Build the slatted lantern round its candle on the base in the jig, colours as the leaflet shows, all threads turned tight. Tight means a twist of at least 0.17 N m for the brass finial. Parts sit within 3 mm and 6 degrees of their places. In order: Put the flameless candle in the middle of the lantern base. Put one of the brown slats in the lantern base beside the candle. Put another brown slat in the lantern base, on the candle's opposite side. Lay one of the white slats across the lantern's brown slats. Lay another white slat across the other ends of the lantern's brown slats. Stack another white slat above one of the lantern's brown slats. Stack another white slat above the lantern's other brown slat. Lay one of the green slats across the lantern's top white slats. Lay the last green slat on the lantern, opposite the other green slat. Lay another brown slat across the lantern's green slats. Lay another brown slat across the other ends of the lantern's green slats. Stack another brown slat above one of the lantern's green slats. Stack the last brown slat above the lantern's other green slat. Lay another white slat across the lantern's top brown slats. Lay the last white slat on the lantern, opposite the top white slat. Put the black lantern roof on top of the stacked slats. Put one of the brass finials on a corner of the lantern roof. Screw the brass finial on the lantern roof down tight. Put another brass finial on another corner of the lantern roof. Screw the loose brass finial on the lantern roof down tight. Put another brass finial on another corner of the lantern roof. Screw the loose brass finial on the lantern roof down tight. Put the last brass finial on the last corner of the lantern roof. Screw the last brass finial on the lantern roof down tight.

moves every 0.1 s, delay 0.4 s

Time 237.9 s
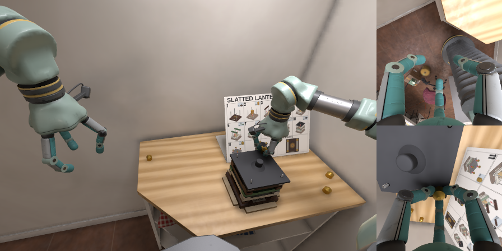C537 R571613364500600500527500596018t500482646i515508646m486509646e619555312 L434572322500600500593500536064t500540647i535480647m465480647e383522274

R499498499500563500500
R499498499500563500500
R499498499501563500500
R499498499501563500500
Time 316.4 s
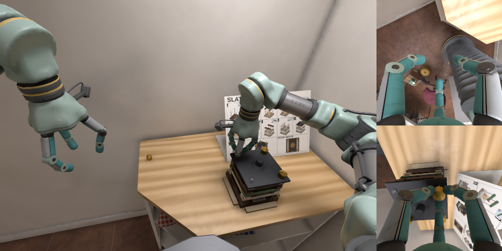C537 R544609360500600500542500591019t500482646i516508646m485508646e604565326 L434571322500600500593500536064t500540647i535480647m465480647e383522274

R500505499
R500502499
R499500499
hold
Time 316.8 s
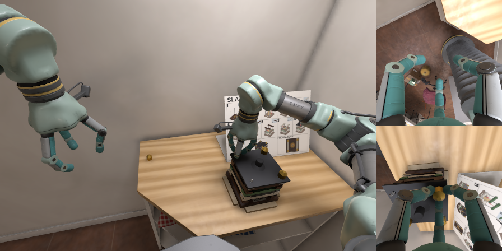C537 R544610360500600500542500591019t500482646i516508646m485508646e604566326 L434571322500600500593500536064t500540647i535480647m465480647e383522274

hold
R499500499500522500500t500510496i492493495m509494495
R500500499500545500500t500514493i486490491m515491491
R500500499500560500500t500515493i485489491m516490491
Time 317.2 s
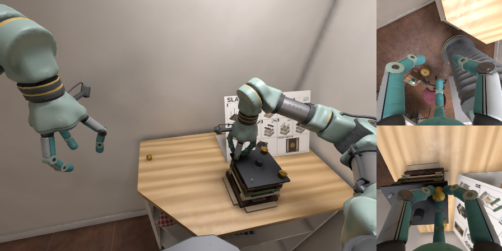C537 R544612360500600500542500591019t500482646i515508646m484508646e605567326 L434571322500600500593500536064t500540647i535480647m465480647e383522274

R499499499500563500500m515490491
R499499499500563500500i485490491e496505502
R499499499500564500500e497501502
R499499499501564500500
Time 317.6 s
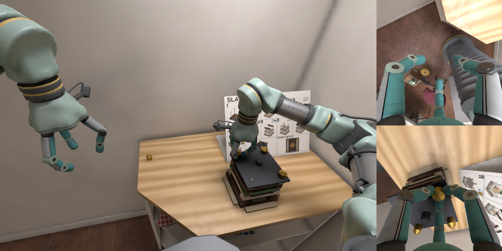C537 R544612360500600500562500578019t500482646i515507646m485508646e604568326 L434571322500600500593500536064t500540647i535480647m465480647e383522274

R499499499501563499500e499501501
R499499499500563500500e498498502
R499499499500563500500
R499499499500564500500e499501501
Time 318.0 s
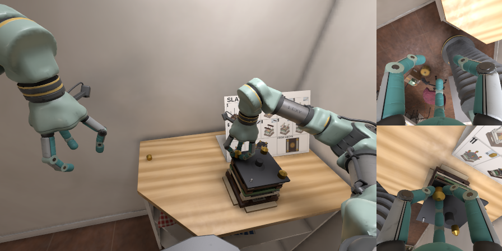C537 R544612360500600500600500510018t500482646i515507646m485508646e604570326 L434571322500600500593500536064t500540647i535480647m465480647e383522274

R499499499500563500500i485489491m514488491
R499498499500563500500e497501502
R499499499500563500500e499500501
R499498499500563500500e498498502
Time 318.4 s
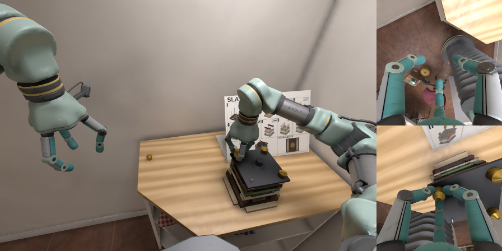C537 R544612360500600500576500435018t500483646i515507646m485509646e604570326 L434571322500600500593500536064t500540647i535480647m465480647e383522274

R499498499500563500500e498498502
R499498499500563500500
R500498499500563500500e497501502
R500498499500563500500e497500502
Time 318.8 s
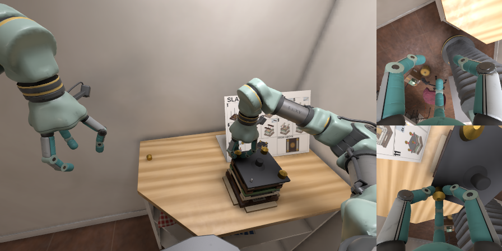C537 R544612359500600500495500400018t500483646i515507646m485508646e604570326 L434571322500600500593500536064t500540647i535480647m465480647e383522274

R500498499500563500500e498497502
R499498499500563500500
R500498499500563500500e497501502
R500498499500563500500e497500502
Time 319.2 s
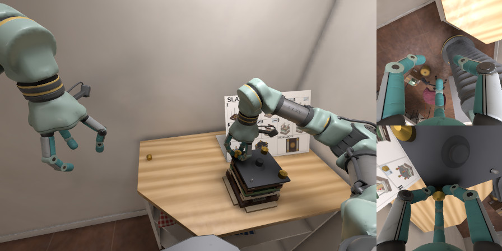C537 R544612359500600500431500427018t500482646i515507646m485508645e604570326 L434571322500600500593500536064t500540647i535480647m465480647e383522274

R500498499500563500500
R500498499500563500500
R500498499500559500500
R500498499500540500500
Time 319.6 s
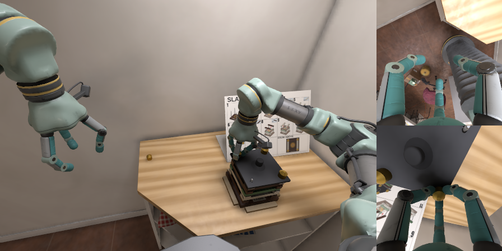C537 R544612359500600500400500499018t500482646i515507646m485508645e604570326 L434571322500600500593500536064t500540647i535480647m465480647e383522274

R499498499500519500500m513487491
hold
hold
hold
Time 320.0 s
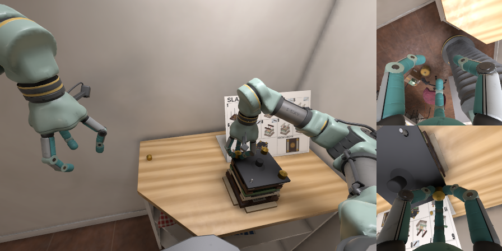C537 R544612360500600500429500571018t500482646i515507646m486508645e603573326 L434571322500600500593500536064t500540647i535480647m465480647e383522274

R500498498500494500500t500508497i492495496m507494496
R500498498500485500500t500501500i499500500m501500500
R500498498501465500500t500499500i501501500m499501500
R500498499501447500500t500497500i503500500m498501500
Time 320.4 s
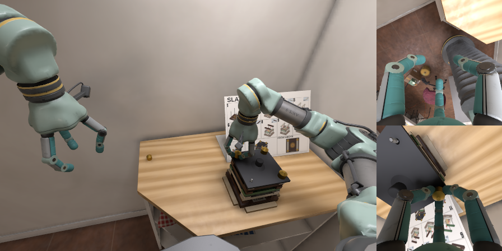C537 R544613360500600500442500582018t500482646i515507646m485508645e602574326 L434571322500600500593500536064t500540647i535480647m465480647e383522274

R500499499500435500500t500496499i504501499m497502499
R500498499500432499500
R499498498500431500500t500499500m498501500
R499498498500431500500t500499501i502502501m498501501
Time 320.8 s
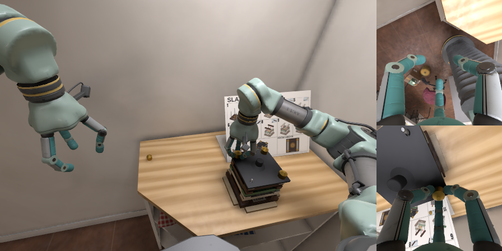C537 R544612360500600500422500562022t500480647i516509647m484508646e603572326 L434571322500600500593500536064t500540647i535480647m465480647e383522274

R499499498500431500500m499502501
R499498499500431500500t500499500i501502501m499502501
R499498499500431500500
R500498499500432500500m499501500
